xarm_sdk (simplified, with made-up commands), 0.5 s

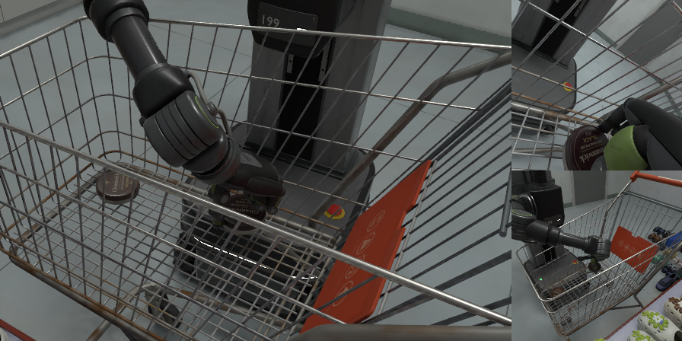R 400 61 498, 0 0 -100, -84 54 0, 46, tips 16 6 114, 17 86 112, 7 50 61, -12 46 57, -25 44 52. Camera 917 255 1017, -73 -26 -63, -39 92 8
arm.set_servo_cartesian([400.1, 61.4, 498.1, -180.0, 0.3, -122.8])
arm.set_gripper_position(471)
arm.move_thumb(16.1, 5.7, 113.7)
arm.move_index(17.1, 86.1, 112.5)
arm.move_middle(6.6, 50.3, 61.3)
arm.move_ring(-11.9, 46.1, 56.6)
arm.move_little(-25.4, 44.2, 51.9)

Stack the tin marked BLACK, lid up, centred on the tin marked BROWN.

arm.set_servo_cartesian([412.3, 4.0, 505.6, -180.1, 0.2, -89.1])
arm.set_gripper_position(316)
arm.move_thumb(17.0, 17.6, 113.9)
arm.move_index(17.2, 76.8, 113.4)
arm.move_middle(6.6, 50.3, 61.2)
arm.move_ring(-12.0, 46.2, 56.3)
arm.move_little(-25.1, 44.2, 52.5)
